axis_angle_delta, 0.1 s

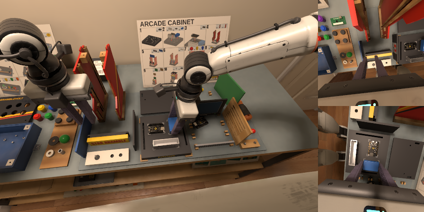R 398 -101 70, 1 14 -99, 100 -4 0, 59. L 407 188 152, 0 -1 -100, -3 -100 1, 29. Base. Head -8 54. Camera 143 -10 547, 58 -8 -81, -14 -99 0

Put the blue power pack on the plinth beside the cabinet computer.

right position: 0.0 0.0 -0.6; rotation: 0.18 -0.57 -0.80 0.1; gripper: 4.9
left position: 0.0 0.0 0.0
base: 0.0 0.0 0.0
